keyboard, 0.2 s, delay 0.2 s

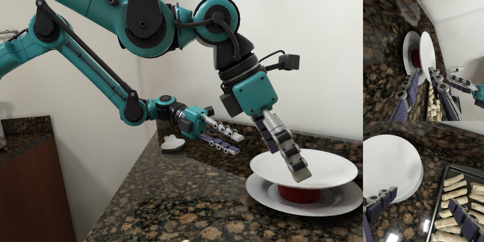R 162 178 414, 42 91 -1, -4 0 -100, 110. L 114 214 649, 68 32 -66, 23 -95 -22, 26. Camera 1230, -2 22 98, 100 10 0

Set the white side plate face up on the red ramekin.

L> a3 r5 w4
